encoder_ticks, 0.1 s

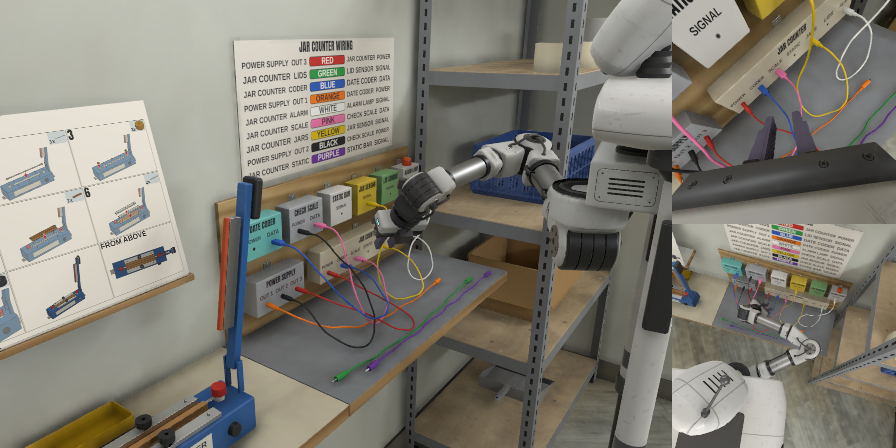R joints 68 104 -83 138 -117 98 113, 676 -78 183, 54 -42 -73, -67 -74 -6, 24. Torso joints 623. Base. Camera 174 1096 654, 45 -83 -32, -88 -47 -1
2822,3233,1101,3622,721,3163,3330,24,623,0,0,2048

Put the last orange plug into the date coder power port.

2873,3215,1046,3635,689,3188,3390,24,623,0,0,2048
